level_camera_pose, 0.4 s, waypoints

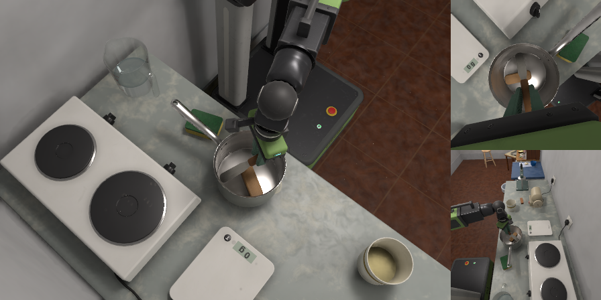R 77 899 366, -6 100 -3, -34 0 94, 19. Camera 1852, -1 92 39, 100 1 0
R519725342494600497466500594019

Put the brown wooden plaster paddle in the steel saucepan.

R518725341503600501466500594000
